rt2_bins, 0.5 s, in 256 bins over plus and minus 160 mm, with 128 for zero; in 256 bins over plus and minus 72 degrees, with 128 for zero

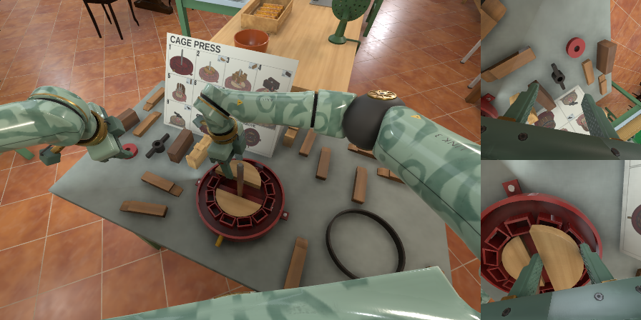R 463 -38 81, -9 -15 -98, 86 -51 0, 57. L 512 239 174, 50 0 -86, 81 34 47, 65. Base. Camera 122 -10 592, 57 -8 -82, -13 -99 0

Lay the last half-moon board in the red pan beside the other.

0 119 125 126 128 128 128 146 128 128 128 128 128 128 105 128 128 128
